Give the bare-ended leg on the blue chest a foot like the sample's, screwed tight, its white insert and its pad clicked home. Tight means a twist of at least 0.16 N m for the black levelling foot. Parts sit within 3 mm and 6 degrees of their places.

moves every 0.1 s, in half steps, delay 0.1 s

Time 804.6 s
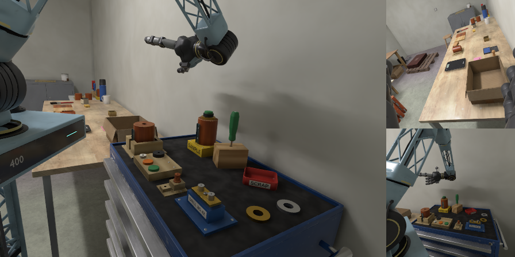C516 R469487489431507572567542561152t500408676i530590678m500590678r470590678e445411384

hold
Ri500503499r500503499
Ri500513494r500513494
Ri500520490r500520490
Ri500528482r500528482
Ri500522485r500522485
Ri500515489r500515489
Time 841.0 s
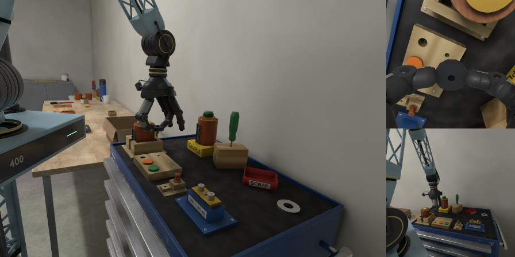C516 R467549441502600501539499592034t500471658i530597676m500528659r470595676e409396387

R483456522498418501500
R484462524498418501500
R484468524498416501500
R482474524500416500500
R480480525501418502500
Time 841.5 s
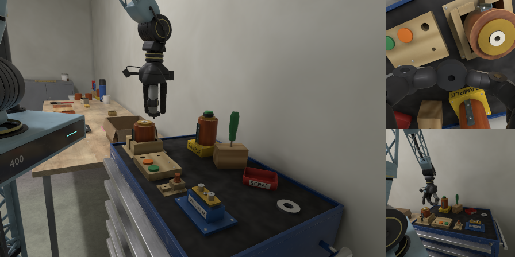C516 R463540446501600500471500596034t500471658i530597676m500528659r470595676e402394385

R481484527499418503500
R482488526498418501500
R482492526500418500500
R480496525500418500500
R481500523500418500500
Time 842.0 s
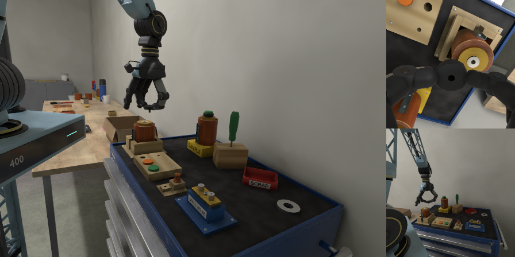C516 R458537453501600500413501550034t500471658i530597676m500528659r470595676e401394385

R485504521501418502500
R487508520501418502500
R488512518500418500500
R487516516500420500500
R487520516500422500500
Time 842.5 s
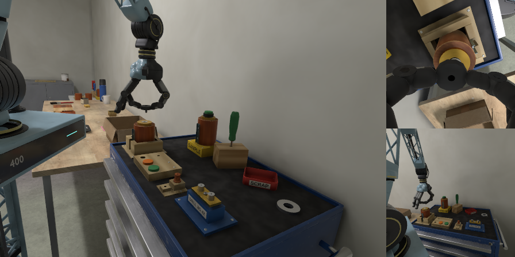C516 R453540459500600500405500469034t500471658i530597676m500528659r470595676e406395385

R490522513501428502500
R493522509501444502500
R495518504502460499500e528508495
R496512501502480499500e517506495
hold
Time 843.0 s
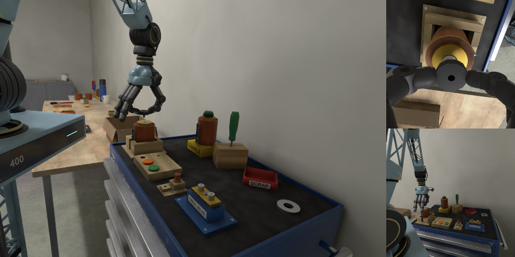C516 R452545461500600500424500435034t500471658i530597676m500528659r470595676e414397385

R500500500500500500500
hold
hold
R503504501
R503508503497500499500
R503512501
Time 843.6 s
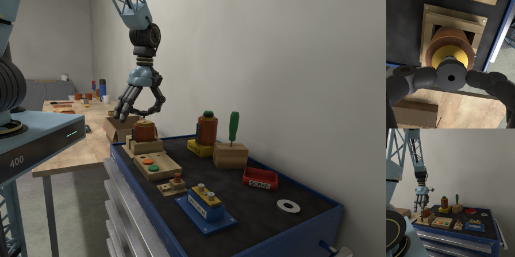C516 R453546461500600500424500435034t500471658i530597676m500528659r470595676e415397386

R500512500
hold
hold
hold
R502504499
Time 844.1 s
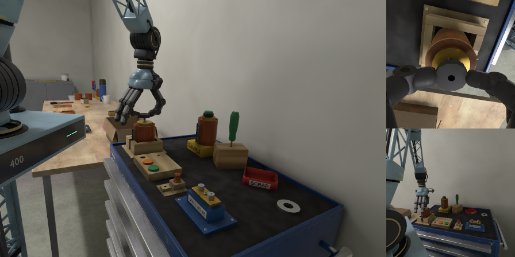C516 R453547461500600499424500435034t500471658i530597676m500528659r470595676e417398386

R502510499
R502514499
R500514500
hold
R500504500
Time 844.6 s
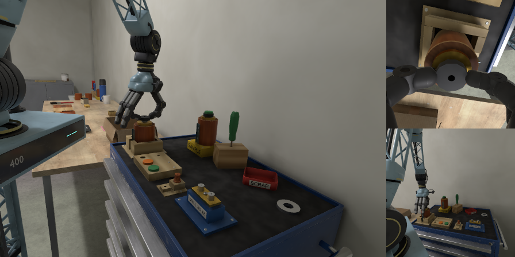C516 R453550461500600499424500435034t500471657i530597676m500529659r470595676e419399387

hold
hold
R500500500500510500500
R500500500500526500500
R500502500500548500500
R500502500500566500500
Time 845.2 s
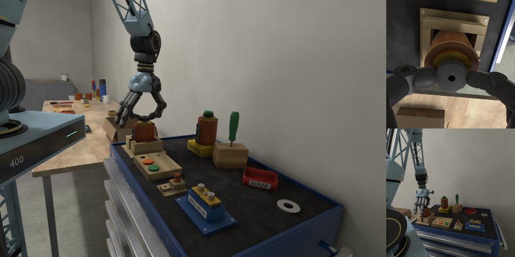C516 R453550461500600499410500456034t500472657i530597676m500529659r470595676e418399388

R499500498500580500500
R499500498500588500500
R499502498500592500500
R499502498500592500500
R499500498500592500500
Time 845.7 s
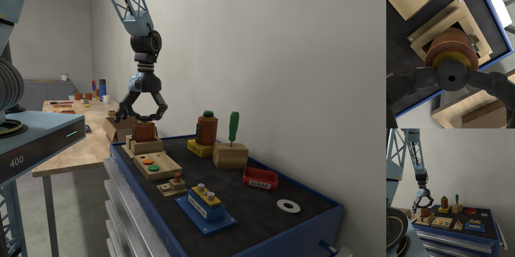C516 R453550460499600499407500536034t500472657i530597676m500529659r470595676e414398391

R499502498500592500500
R500502500500592500500
R500500500498590501500
R500502500498590501500
R498502501500588500500
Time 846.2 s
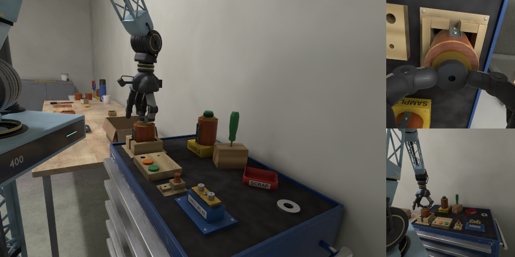C516 R452550460499600499457500590034t500472657i530597676m500529659r470595676e411397394

R500500500500588500500
R500502500500588500500
R500502500500588500500
R500502500500588500500
R500502500500588500500
